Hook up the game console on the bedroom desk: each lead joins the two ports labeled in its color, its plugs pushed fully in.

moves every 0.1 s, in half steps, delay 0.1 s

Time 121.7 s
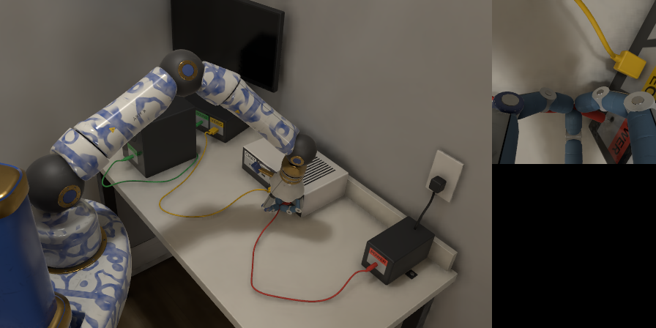C538 R534741518489596526581493559004t500491633i509505633m491505633e474635502

Ri494500497m508498495
hold
hold
R503500500
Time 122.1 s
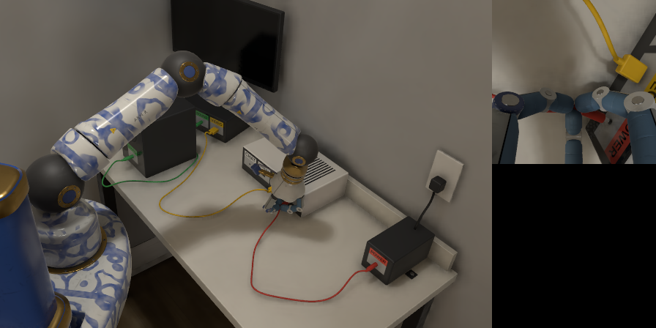C538 R534741518488596526577492563004t500491633i509505633m491505633e474635502

R503502500
R503502500i494500496
R503500503m508498494
R503498503
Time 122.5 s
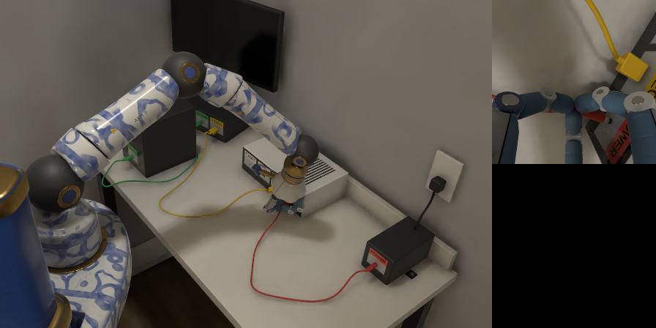C538 R535741519488596526577492563004t500491633i509505633m491505633e475636501

R503498503
R503500503i493500496m508498494
R504500501
Rt500499500
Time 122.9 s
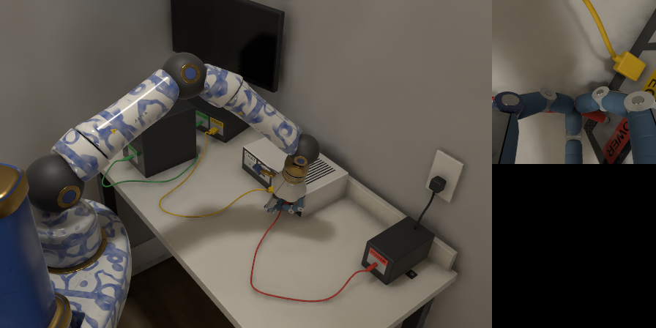C538 R535741519488596526577493563004t500491633i509505632m491505633e475636502

Rm509498495
hold
hold
R506498506
R508498511i492501497m509499494
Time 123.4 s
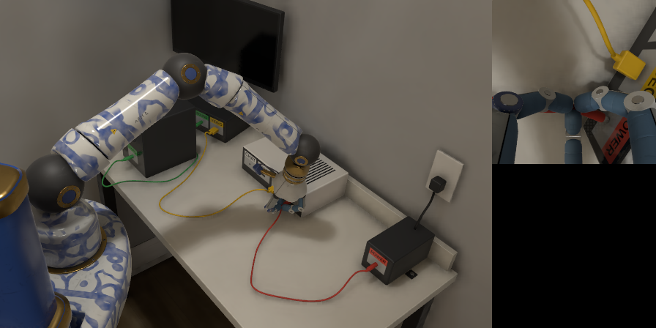C538 R536741519488596526577492563004t500490632i509504632m491504633e475636501

R514498514t500501500i492502497
R518500516
R518500516i492504497m509502495
R518500516t500503499
